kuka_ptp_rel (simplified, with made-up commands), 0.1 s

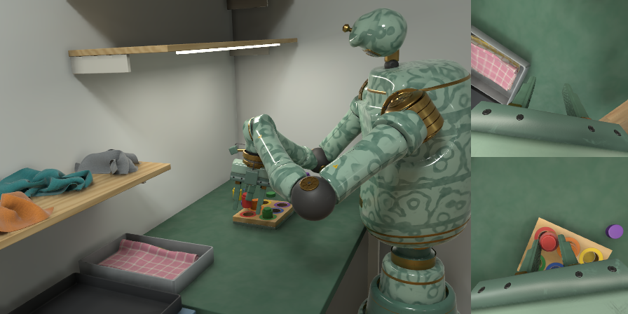R joints 42 17 -37 110 81 -137 82, 499 -115 90, 30 8 -95, 28 -96 0, 33. L joints 65 36 -57 117 110 -136 26, 470 164 150, 21 0 -98, -98 0 -21, 51. Torso joints 310. Base. Camera 331 1336 579, 13 -96 -24, -99 -12 -5

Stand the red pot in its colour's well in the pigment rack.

R: PTP_REL {A1 -0.38, A2 -0.32, A3 -0.36, A4 -0.32, A5 -1.20, A6 0.89, A7 -0.55}
R: GRIP(26.6)
